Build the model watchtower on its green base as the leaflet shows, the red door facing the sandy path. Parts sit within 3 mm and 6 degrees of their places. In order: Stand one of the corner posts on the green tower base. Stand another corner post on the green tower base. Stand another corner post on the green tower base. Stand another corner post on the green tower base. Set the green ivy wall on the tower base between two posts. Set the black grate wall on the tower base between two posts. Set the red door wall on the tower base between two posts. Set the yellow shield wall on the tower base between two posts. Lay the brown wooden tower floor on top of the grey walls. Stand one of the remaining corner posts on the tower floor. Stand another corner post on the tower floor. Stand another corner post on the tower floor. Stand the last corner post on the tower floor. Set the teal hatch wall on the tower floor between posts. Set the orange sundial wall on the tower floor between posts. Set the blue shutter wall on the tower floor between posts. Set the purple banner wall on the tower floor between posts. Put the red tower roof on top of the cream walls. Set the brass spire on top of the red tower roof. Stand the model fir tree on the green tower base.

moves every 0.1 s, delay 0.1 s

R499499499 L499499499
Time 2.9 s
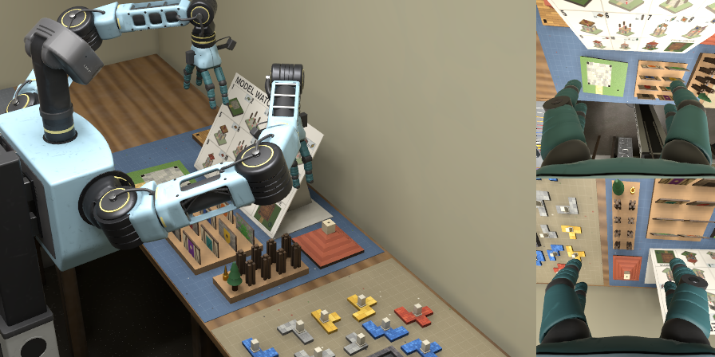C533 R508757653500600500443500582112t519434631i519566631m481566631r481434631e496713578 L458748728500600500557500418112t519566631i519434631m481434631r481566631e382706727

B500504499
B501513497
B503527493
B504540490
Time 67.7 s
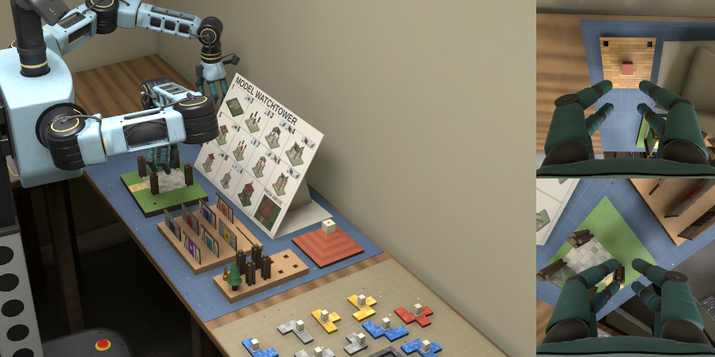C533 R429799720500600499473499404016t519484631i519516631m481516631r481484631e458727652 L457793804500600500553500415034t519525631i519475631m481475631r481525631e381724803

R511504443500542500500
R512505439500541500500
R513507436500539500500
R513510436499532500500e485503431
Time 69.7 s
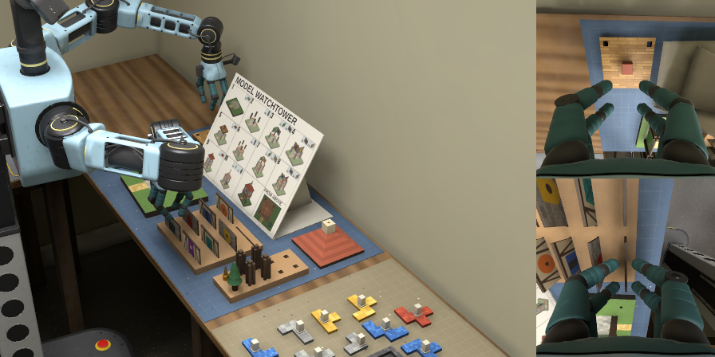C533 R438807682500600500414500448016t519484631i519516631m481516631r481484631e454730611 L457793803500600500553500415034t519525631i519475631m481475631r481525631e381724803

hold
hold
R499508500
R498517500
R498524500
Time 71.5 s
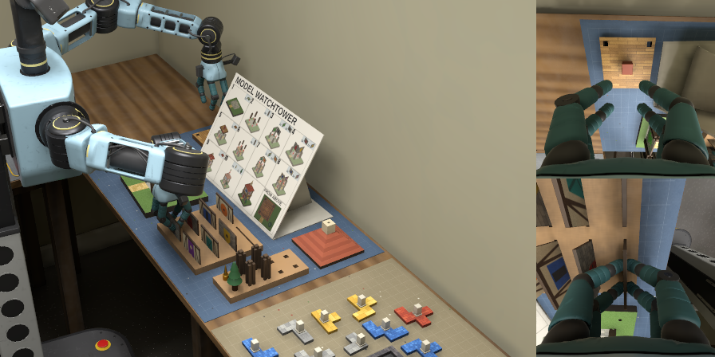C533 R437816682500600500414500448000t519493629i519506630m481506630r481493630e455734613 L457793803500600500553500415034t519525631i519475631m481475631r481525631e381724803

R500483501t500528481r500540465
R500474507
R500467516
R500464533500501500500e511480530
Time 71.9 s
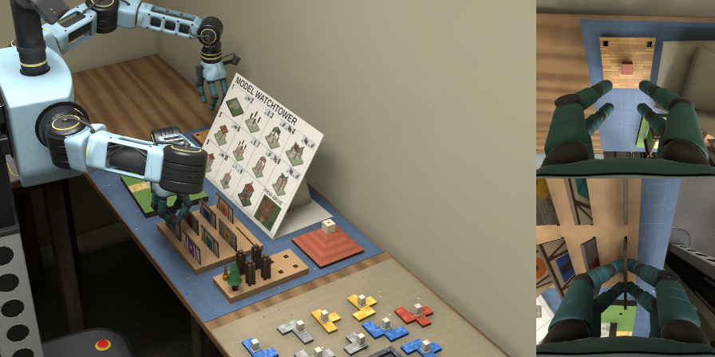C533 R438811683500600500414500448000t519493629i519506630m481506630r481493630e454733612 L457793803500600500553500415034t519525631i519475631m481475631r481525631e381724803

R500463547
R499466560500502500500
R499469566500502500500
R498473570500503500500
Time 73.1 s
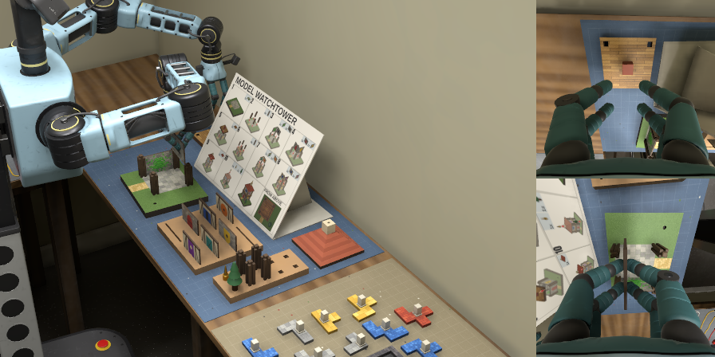C533 R437790741499600499411499454000t519493629i519506630m481506630r481493630e455725665 L457793804500600500553500415034t519525631i519475631m481475631r481525631e381724803

R501509526
R501509512
R501507505501501499500
hold
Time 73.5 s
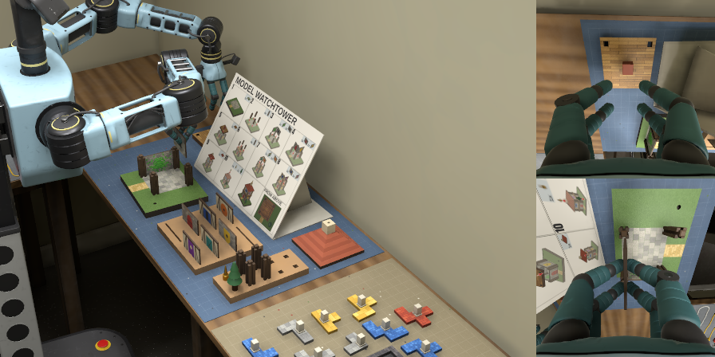C533 R437792749500600499411499454000t519493629i519506630m481506630r481493630e450727675 L457793804500600500553500415034t519525631i519475631m481475631r481525631e381724803

hold
hold
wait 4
R500499497
hold
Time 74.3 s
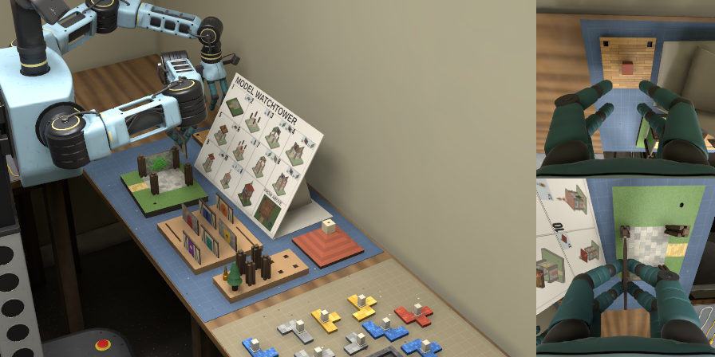C533 R437793750500600500411500455000t519493629i519506630m481506630r481493630e450728675 L457793804500600500553500415034t519525631i519475631m481475631r481525631e381724803

Rt500527482r500540464
hold
hold
R500503499501499501500
R500507498
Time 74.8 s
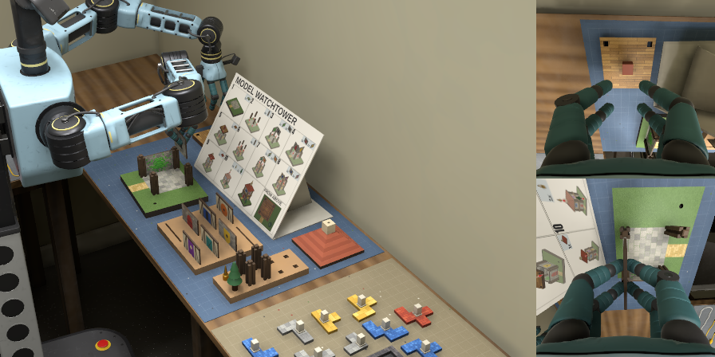C533 R437793749500600500411500455000t519493629i519506630m481506630r481493630e450727675 L457793804500600500553500415034t519525631i519475631m481475631r481525631e381724803

R500510498
R499511498
R499511499
R499511499
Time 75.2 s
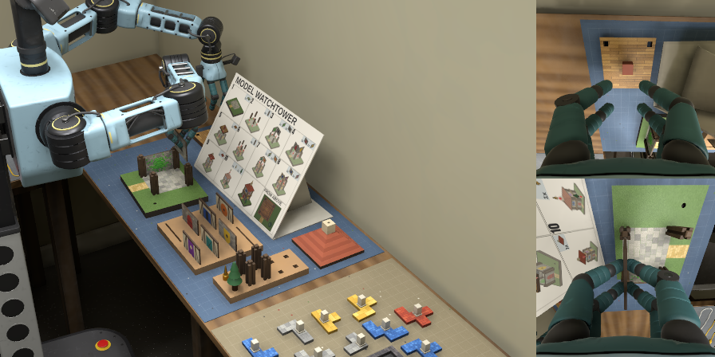C533 R437796749499600500411499454000t519493629i519506630m481506630r481493630e450729674 L457793804500600500553500415034t519525631i519475631m481475631r481525631e381724803

R499512499
R499511499
R499508498
hold
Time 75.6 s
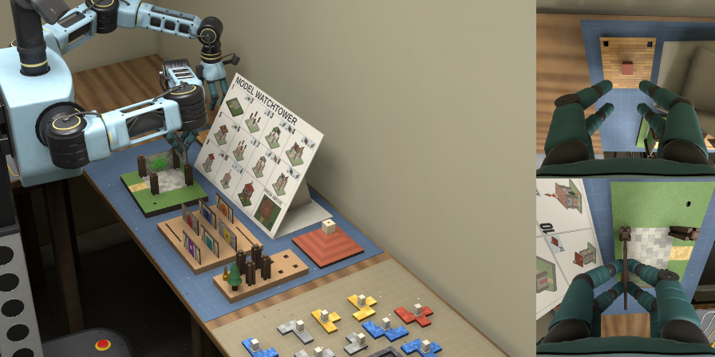C533 R437799750499600500411499454000t519493629i519506630m481506630r481493630e450731675 L457793804500600500553500415034t519525631i519475631m481475631r481525631e381724803

R500502498
hold
hold
hold
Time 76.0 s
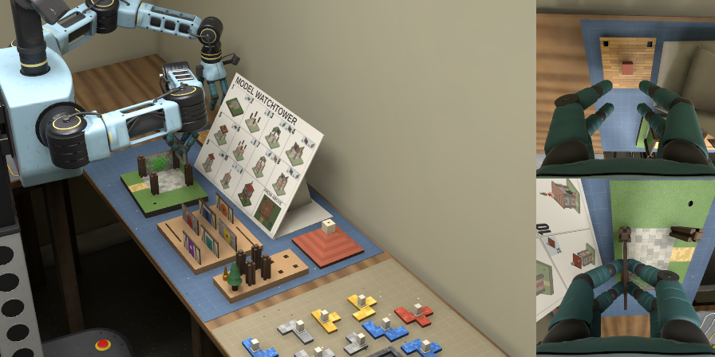C533 R437801749499600500411499454000t519493629i519506630m481506630r481493630e450731675 L457793804500600500553500415034t519525631i519475631m481475631r481525631e381724803

R499510499
R499520499
R499529499
R499531499
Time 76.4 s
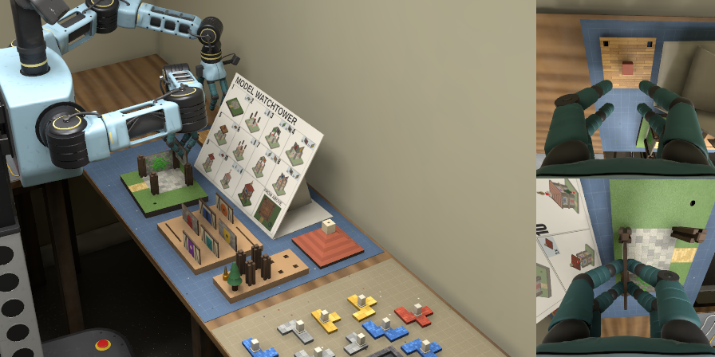C533 R437803749499600500411499454000t519493629i519506630m481506630r481493630e450732675 L457793804500600500553500415034t519525631i519475631m481475631r481525631e381724803

R500527498
R499521499
hold
R499506499
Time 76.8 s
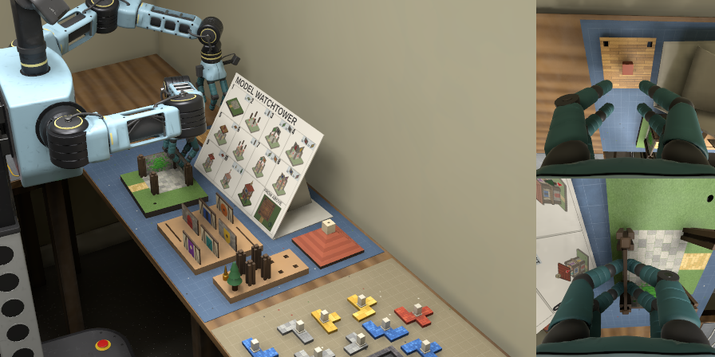C533 R437812749499600500411499454000t519493629i519506630m481506630r481493630e449737676 L457793804500600500553500415034t519525631i519475631m481475631r481525631e381724803

hold
hold
Rt500521488i500467475m500466474r500533475
R500500498t500507497i500487494m500487494r500513494
R500499498t500499500i500501500m500501500r500499500
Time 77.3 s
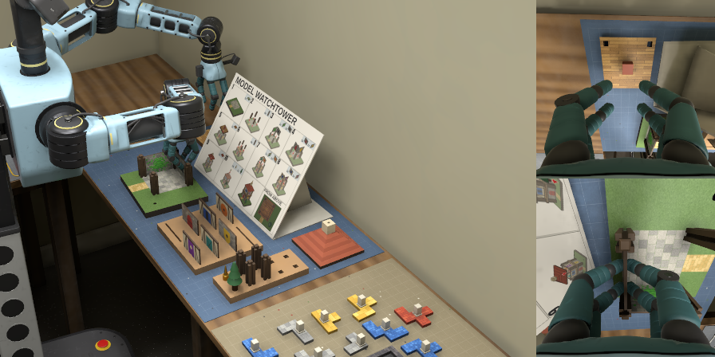C533 R437813750499600500411500454000t519493630i519507630m481506630r481493630e449737676 L457793804500600500553500415034t519525631i519475631m481475631r481525631e381724803

Rt500497500i500503500m500503500r500497500
Rt500496500i500505500m500505500r500496500
hold
Ri500503500m500504500r500497500
R499499499t500498500i500503500m500504500r500497500
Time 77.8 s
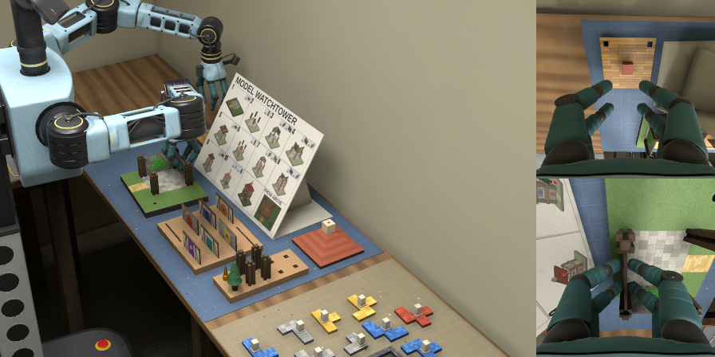C533 R437813749499600500411499454006t519488630i519511630m481511631r481489630e449737676 L457793804500600500553500415034t519525631i519475631m481475631r481525631e381724803

Rt500498501i500503500
Rt500497501r500498500
Ri500502501
Rm500501500
R499499499
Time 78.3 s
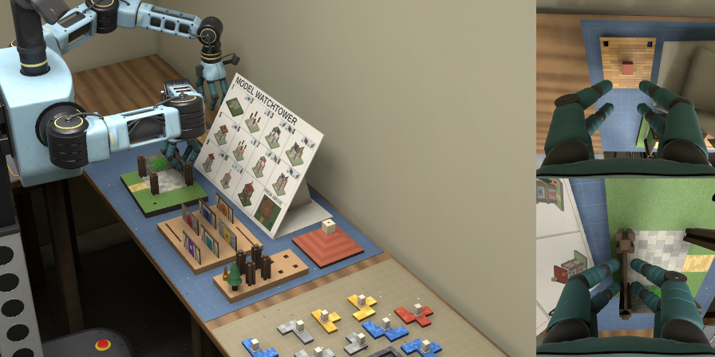C533 R437813749499600500411499454014t519485631i519516631m481515631r481485630e449737676 L457793804500600500553500415034t519525631i519475631m481475631r481525631e381724803

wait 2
R499488499t500499500m500501500r500499500
R500477499
R500469497
R500469492
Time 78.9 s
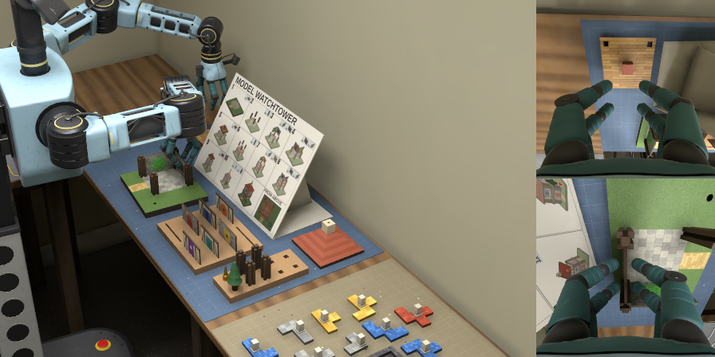C533 R437809750499600500411500454015t519484631i519516631m481516631r481484631e449736676 L457793804500600500553500415034t519525631i519475631m481475631r481525631e381724803

R502473479
R506478463500499500500e516482466
R508484447
R510489436500498500500
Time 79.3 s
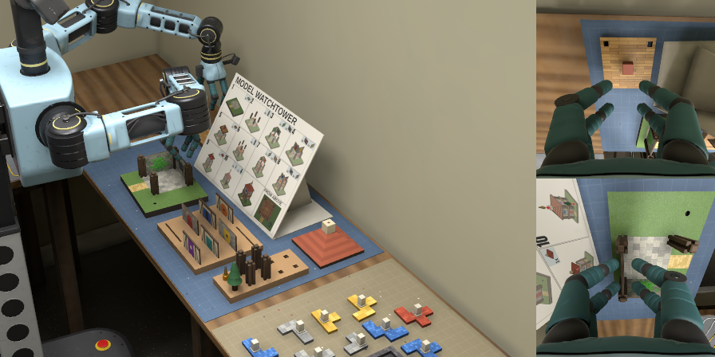C533 R438801744500600501412500453016t519484631i519516631m481516631r481484631e452731671 L457793804500600500553500415034t519525631i519475631m481475631r481525631e381724803

R510494429499497500500
R511497427499497500500
R511500426499497500500
R511502426499497500500
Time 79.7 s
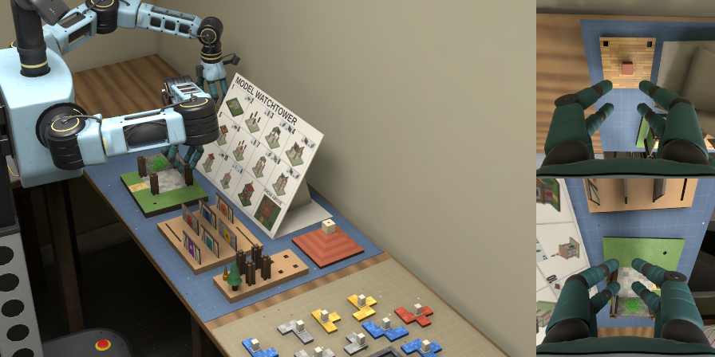C533 R442799723500600501413501451016t519484631i519516631m481516631r481484631e458727653 L457793804500600500553500415034t519525631i519475631m481475631r481525631e381724803

R510505426499497500500
R510508427
R509511434499498500500e488503438
R507514444e487504448
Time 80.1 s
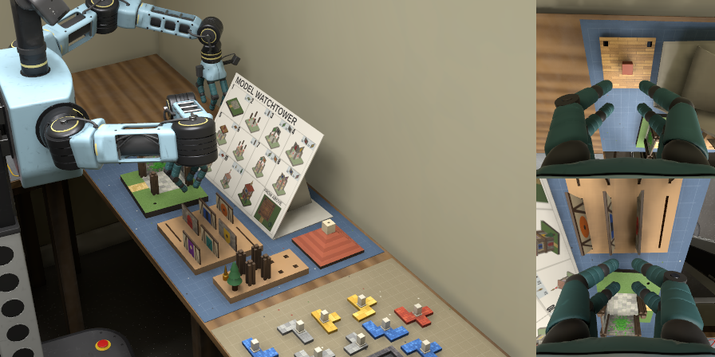C533 R446801702500600501414501449016t519484631i519516631m481516631r481484631e459727631 L457793804500600500553500415034t519525631i519475631m481475631r481525631e381724803

R504516460
R502516475
R501513487
R500509494
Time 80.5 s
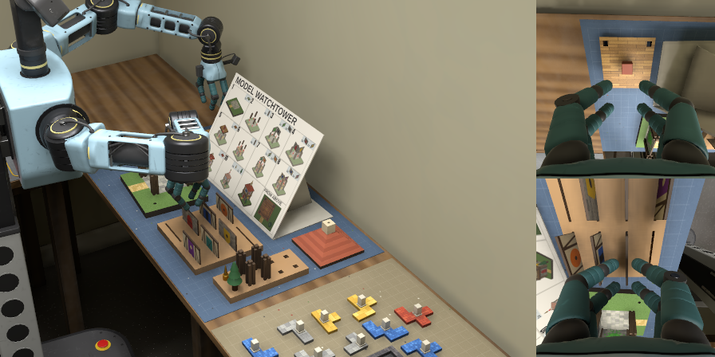C533 R448805690500600501415501448016t519484631i519516631m481516631r481484631e456728617 L457793803500600500553500415034t519525631i519475631m481475631r481525631e381725803

hold
hold
hold
hold
R499509499
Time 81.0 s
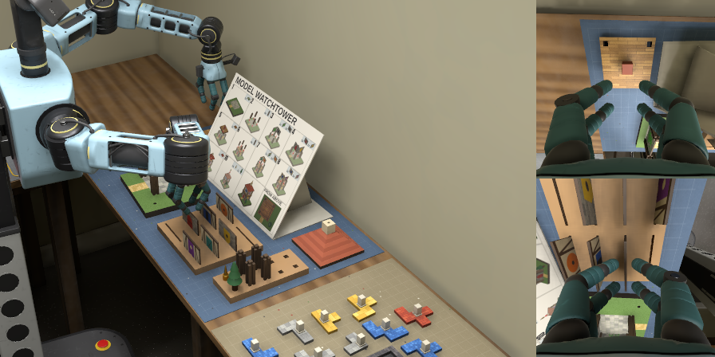C533 R448807689500600500415500448016t519484631i519516631m481516631r481484631e456729616 L457793803500600500553500415034t519525631i519475631m481475631r481525631e381725803

R499517499
R500524499
R500525500t500504500i500494499m500496500r500504500
R500520500500500500500
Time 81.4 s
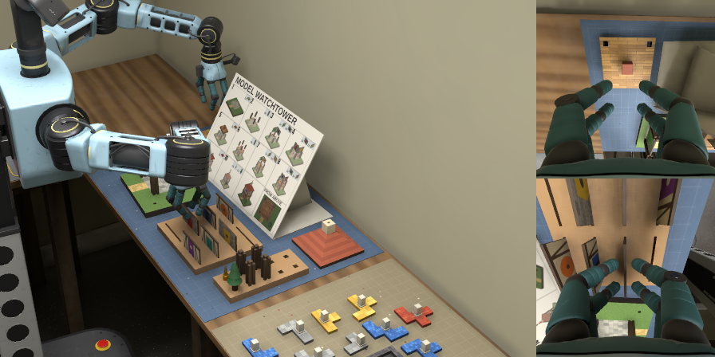C533 R448812689500600500415500448015t519484631i519515631m481516631r481484631e456731617 L457793804500600500553500415034t519525631i519475631m481475631r481525631e381725803

R499513500t500504500i500495500m500496500
Rt500505500i500496500m500496500r500504500
Ri500496500m500496500
Rt500505500i500495500m500496500r500504500
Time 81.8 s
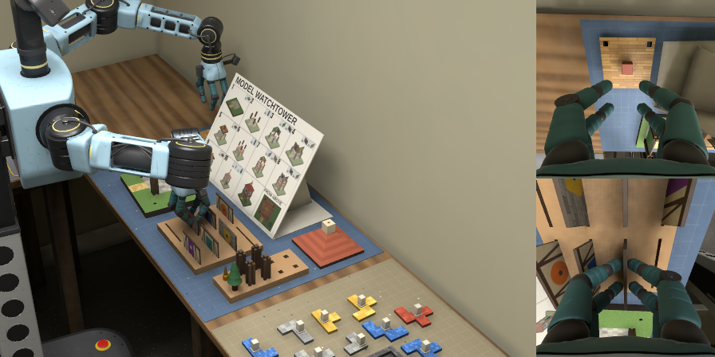C533 R448816689500600500415500448003t519490631i519509631m481511631r481489631e456733618 L457793804500600500553500415034t519525631i519475631m481475631r481525631e381725803

Rt500499500i500501500m500496500r500504500
Rt500499500i500501500m500495500r500504500
Rt500507497i500489495m500492496r500508496
Rt500520490i500471483m500474484r500526484
Rt500529482i500460468m500461468r500539469
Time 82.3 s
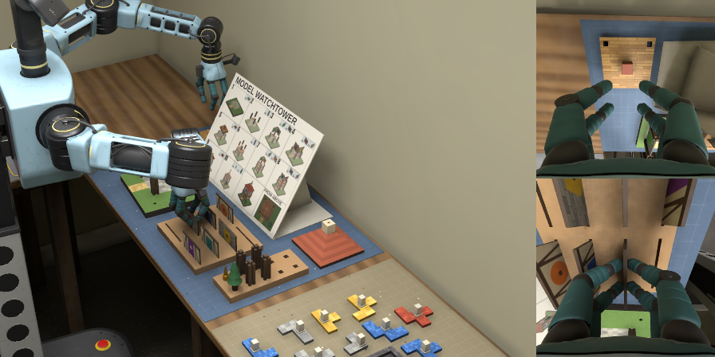C533 R448816689500600500415500448001t519491631i519508631m481508631r481491631e456733618 L457793804500600500553500415034t519525631i519475631m481475631r481525631e381725803

R499498499t500530478i500458462m500459463r500541464
R499491499
R498482500t500529479
R494471507i500458462
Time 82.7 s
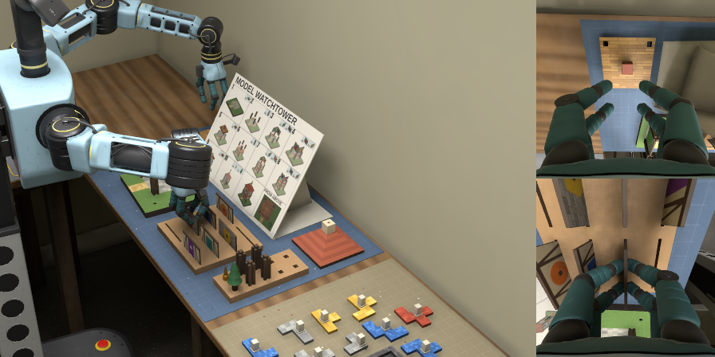C533 R448816689500600500415500448000t519494630i519507630m481506630r481493630e456733618 L457793804500600500553500415034t519525631i519475631m481475631r481525631e381725803

R489464516500501500500
R480460530e507481531
R472460543500502500500
R465464552500502500500
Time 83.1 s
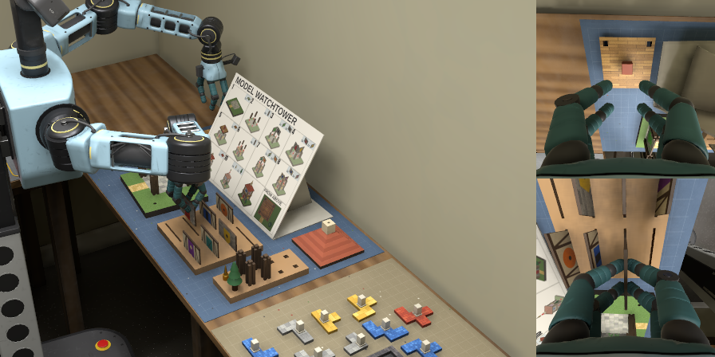C533 R446806692500600500414500449000t519494630i519507630m481506630r481493630e457729620 L457793803500600500553500415034t519525631i519475631m481475631r481525631e381725803

R460468558500503500500
R458473561500503501500
R457476562500503501500
R457480563501503501500
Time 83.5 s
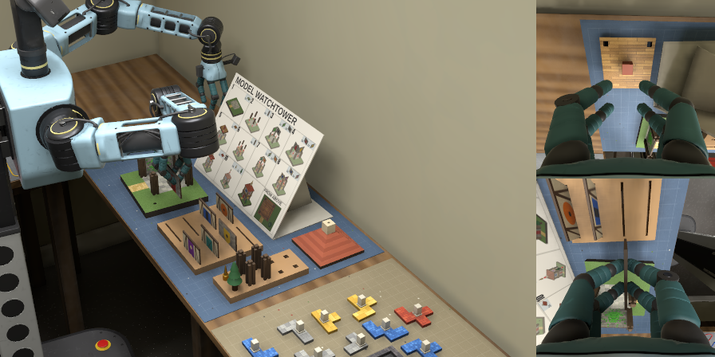C533 R435796709501600500413500451000t519494630i519507630m481506630r481493630e459724638 L457793804500600500553500415034t519525631i519475631m481475631r481525631e381725803

R457484563501503500500
R459490559
R463496552501502500500
R473504538
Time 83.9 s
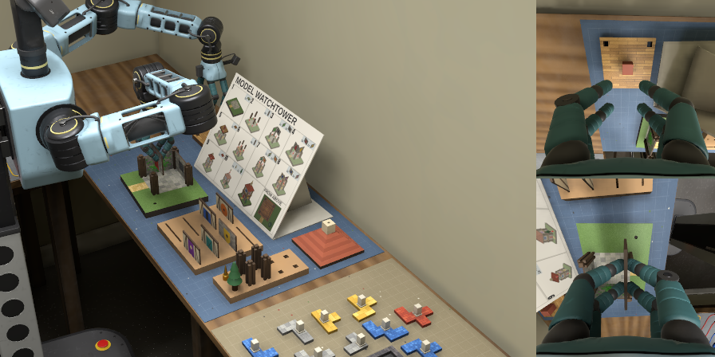C533 R422791728500600499412500453000t519494630i519507630m481506630r481493630e456722661 L457793804500600500553500415034t519525631i519475631m481475631r481525631e381725803

R483509524
R491510512
hold
hold
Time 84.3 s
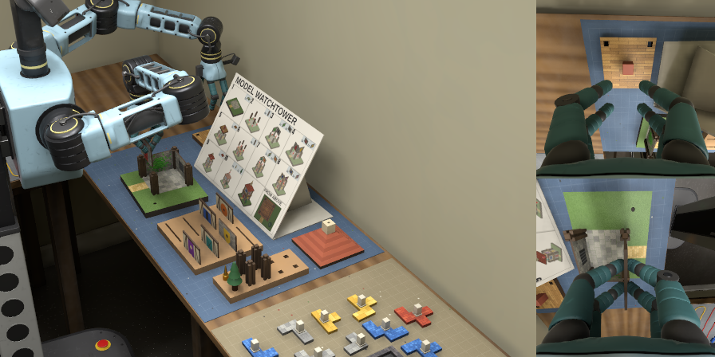C533 R415792738500600499411500454000t519494630i519507630m481506630r481493630e451724672 L457793804500600500553500415034t519525631i519475631m481475631r481525631e381725803

hold
hold
R500500499
hold
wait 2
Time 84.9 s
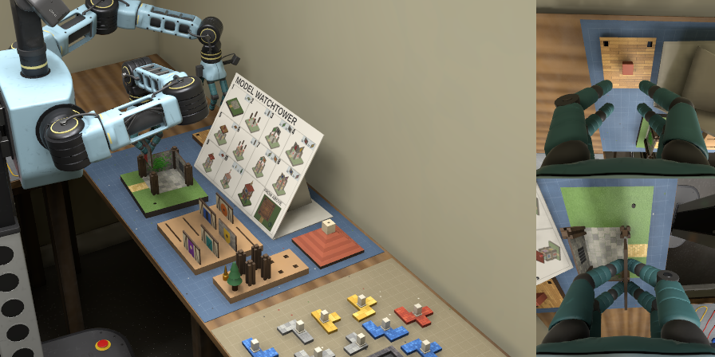C533 R415793738500600500411500454000t519494630i519507630m481506630r481493630e451725672 L457793804500600500553500415034t519525631i519475631m481475631r481525631e381725803

R500503499500500501500
R500507499499499501500
R500510499
R499511499
R499511499
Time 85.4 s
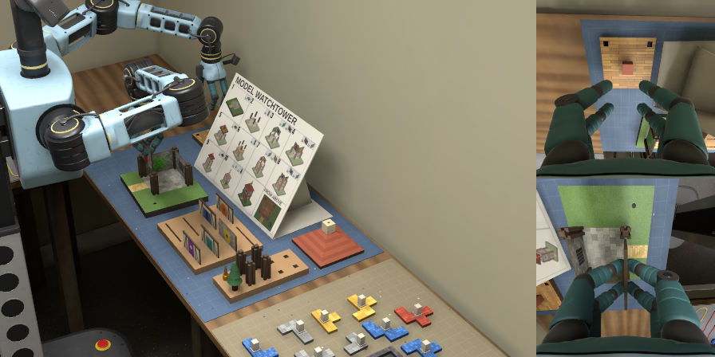C533 R415795738499600499411499454000t519494630i519507630m481506630r481493630e451726672 L457793804500600500553500415034t519525631i519475631m481475631r481525631e381725803

R499511499
R500511498
R500511498t500528480i500458461m500460464
R500508498
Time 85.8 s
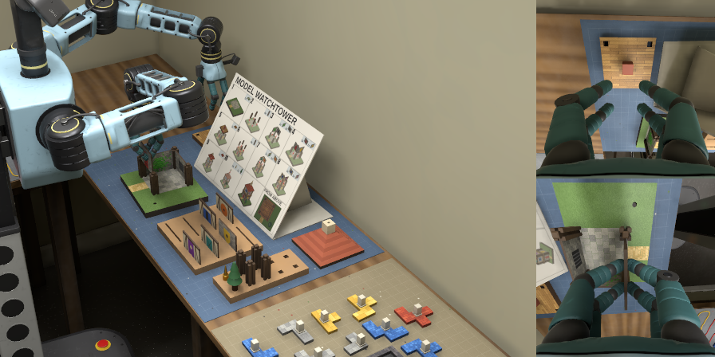C533 R415799738499600499411499454000t519494630i519507630m481506630r481493630e451727673 L457793804500600500553500415034t519525631i519475631m481475631r481525631e381725803

hold
hold
R499500499
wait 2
R500510499
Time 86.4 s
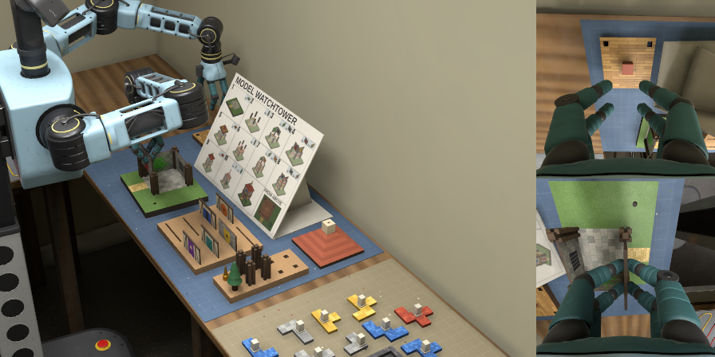C533 R415801738499600499411499454000t519494630i519506630m481506630r481493630e451728673 L457793804500600500553500415034t519525631i519475631m481475631r481525631e381725803

R500521499
R500530499
R499532498
R499527498
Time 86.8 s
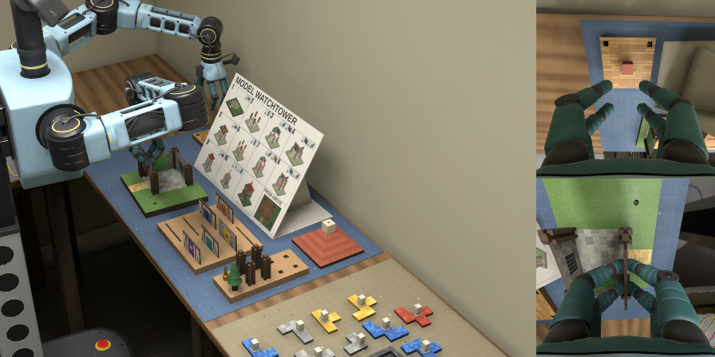C533 R415805738499600499411499454000t519494630i519506630m481506630r481493630e451731674 L457793804500600500553500415034t519525631i519475631m481475631r481525631e381725803

R499521498
hold
R499506499
hold
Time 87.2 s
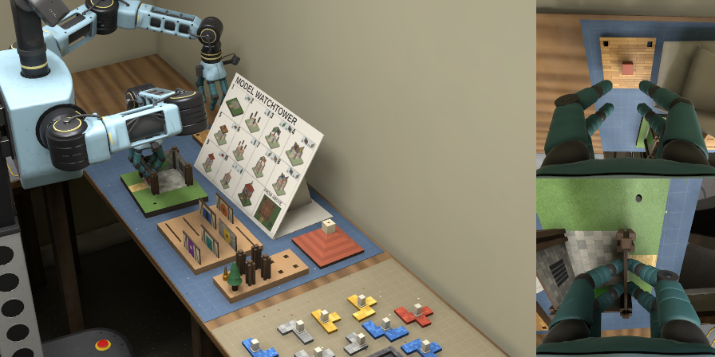C533 R415813738499600499411499454000t519494630i519506630m481506630r481493630e450734675 L457793804500600500553500415034t519525631i519475631m481475631r481525631e381725803

hold
R499500499t500522486i500465472m500467475r500532476
Rt500508496i500486493m500487494r500512494
Rt500499500i500501500m500501500r500499500
Rt500497500i500503500m500503500r500497500
Rt500496500i500505500m500505500r500496500
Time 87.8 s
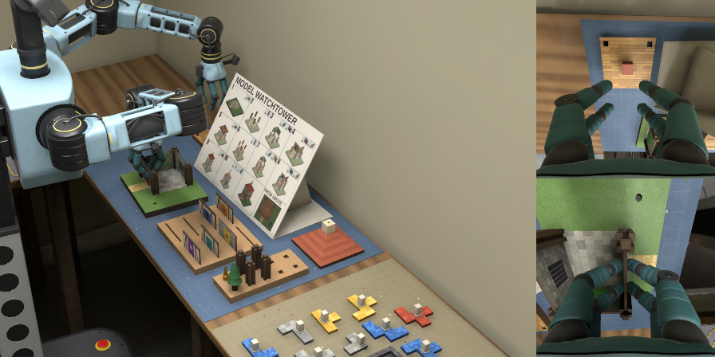C533 R415813738499600499411499454000t519492630i519508631m481507631r481492630e450734675 L457793804500600500553500415034t519525631i519475631m481475631r481525631e381725803

Rt500494500i500507500m500507500r500494500
R500499499
hold
Rt500499500
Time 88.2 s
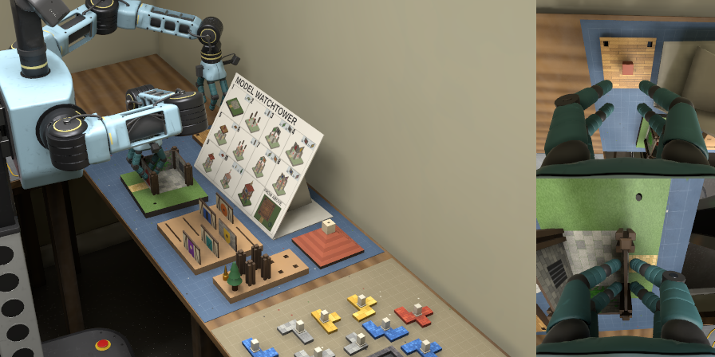C533 R415813738499600499411499454012t519486630i519514631m481514631r481486630e450734675 L457793804500600500553500415034t519525631i519475631m481475631r481525631e381725803

Rt500499500
Rt500499501r500499501
R499498499
R499488499
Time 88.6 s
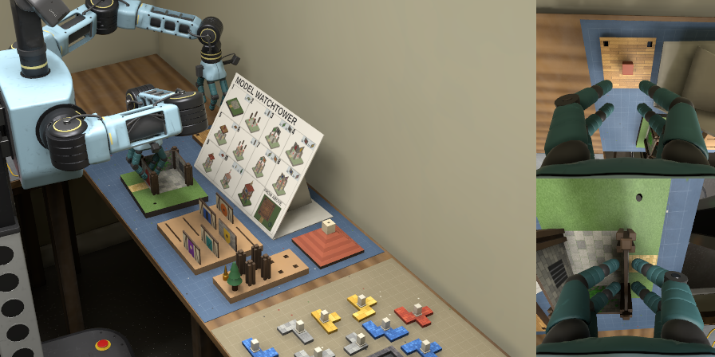C533 R415813738499600499411499454015t519484631i519516631m481516631r481485631e450734675 L457793804500600500553500415034t519525631i519475631m481475631r481525631e381725803

R499477498
R501470497
R504470493e504481491
R514474482
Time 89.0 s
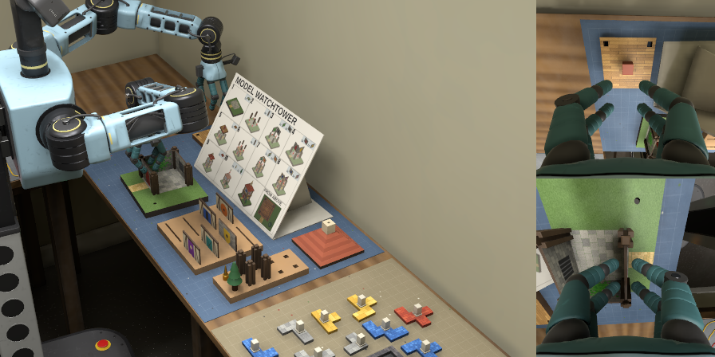C533 R415807738499600499411499454015t519484631i519516631m481516631r481484631e451732674 L457793804500600500553500415034t519525631i519475631m481475631r481525631e381725803

R525479469
R535485456500499500500
R542489448
R545493444500498500500
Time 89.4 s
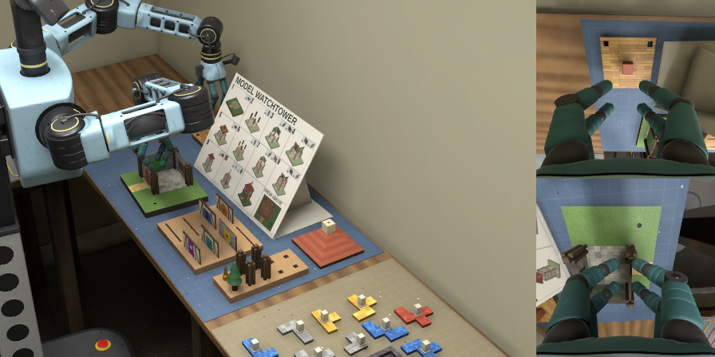C533 R423801730499600500412499453015t519484631i519516631m481516631r481484631e454727665 L457793804500600500553500415034t519525631i519475631m481475631r481525631e381724803

R547496442
R547498441500498500500
R548499441500498500500
R548500441
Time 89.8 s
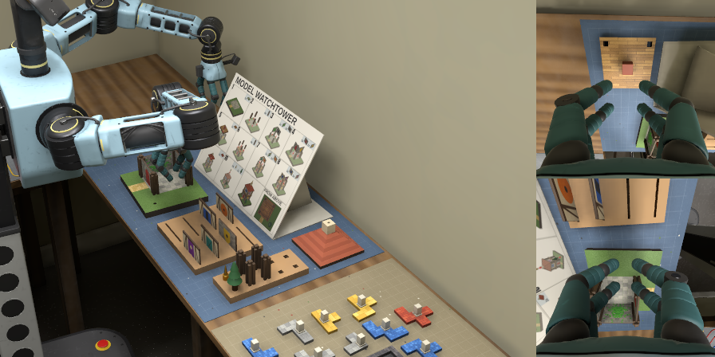C533 R437799713499600501412499452015t519484631i519516631m481516631r481484631e459725645 L457793804500600500553500415034t519525631i519475631m481475631r481525631e381724803

R548502441499498499500
R548503441499498499500e487502439
R548504441499497499500e483502441
R548506441e481503447
